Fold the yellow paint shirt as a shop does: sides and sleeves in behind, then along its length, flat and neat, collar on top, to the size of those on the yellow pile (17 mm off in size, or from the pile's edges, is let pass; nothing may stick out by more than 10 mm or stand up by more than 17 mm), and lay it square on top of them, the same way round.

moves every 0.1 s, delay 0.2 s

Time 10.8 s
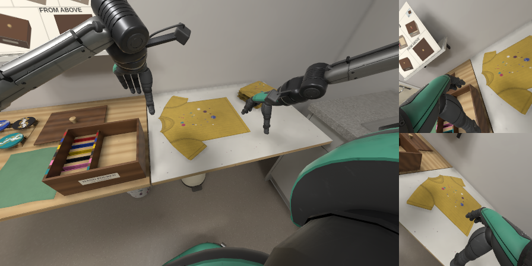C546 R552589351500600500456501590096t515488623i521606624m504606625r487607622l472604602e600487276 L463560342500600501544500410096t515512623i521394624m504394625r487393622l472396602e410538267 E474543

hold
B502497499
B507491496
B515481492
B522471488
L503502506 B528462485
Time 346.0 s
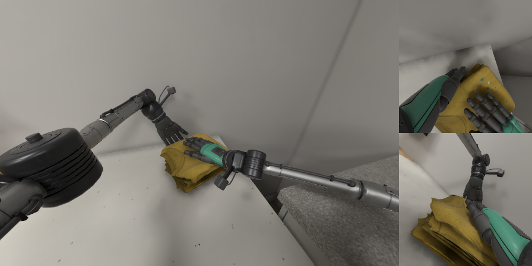C532 R500601352466588534439452563029t556604574i526643597m504653602r482644598l460621588e602558275 L487587369570549449506424436028t556396574i527356597m504349606r483355598l460377585e444543293 E498522

hold
R500502500
R500502499
R500502499
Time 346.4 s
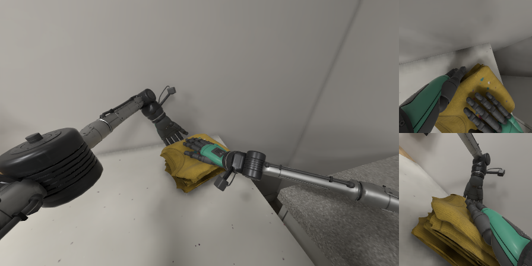C532 R500602353466588534439452563029t556604574i526643597m504653602r482644598l460621588e602558275 L487587369570549449506424436028t556396574i527356597m504349606r483355598l460377585e444543293 E498522

R500501500
hold
R500500500
hold
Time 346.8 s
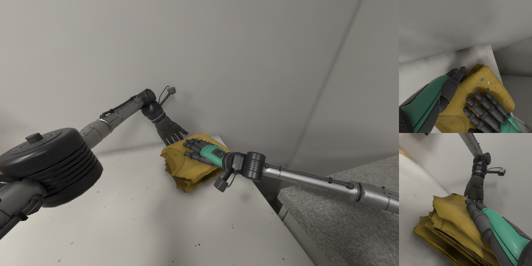C532 R501603353466588534439452563029t556604574i526643597m504653602r482644598l460621588e602558275 L487587369570549449506424436028t556396574i527356597m504349606r483355598l460377585e444543293 E498522

hold
R500500499 L501499498
R500501499 L502500496501501500500
R500501500 L502500495
L503500496
R500500500 L503499496
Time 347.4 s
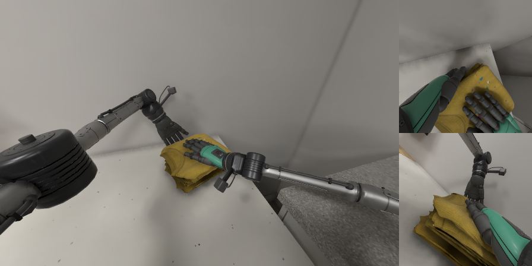C532 R501603352466588534439452563029t556604574i526643597m504653602r482644598l460621588e602559275 L488587368570550448506424435028t556396574i527356597m504349606r483355598l460377585e438544293 E498522

R501501500 L503499496
L502499496
R500501499 L503500497
L503500497
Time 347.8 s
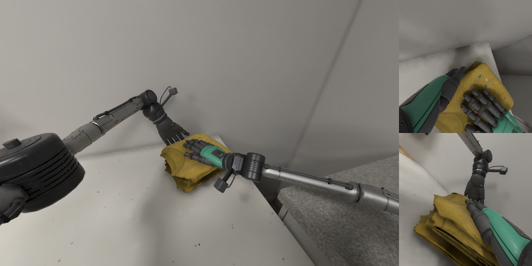C532 R501604353466588534439452563029t556604574i526643597m504653602r482644598l460621588e602559275 L489587367570550448506424435028t556396574i527356597m504349606r483355598l460377585e434545292 E498522

L503500496m500497496
R500501500
L502500497m500497495
L502499497m500497495
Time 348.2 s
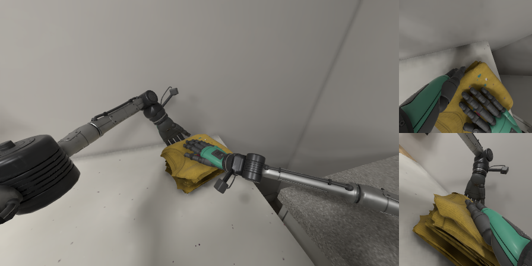C532 R501604352466588534439452563029t556604574i526643597m504653602r482644598l460621588e602559275 L490587365570550449506424435029t556396574i527356597m505349605r483355598l460377585e432546292 E498522

R500500500 L502499497m500497495
R500501500 Lm500498495l500501501
Lm499498494
R500501500 Lm500500498
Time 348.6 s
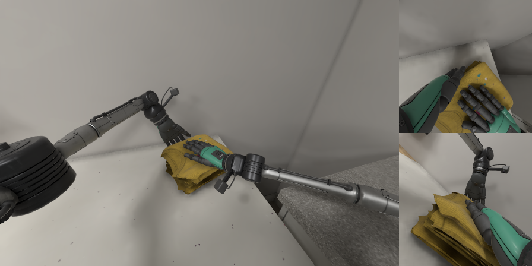C532 R501604352466588534439452563029t556604574i526643597m504653602r482644598l460621588e601560275 L490587365570550449506424435029t556396574i527356597m505347603r483355598l460376584e431546292 E498522

Lm500501502
R500501499 Lm500500502
Lm500500502
hold
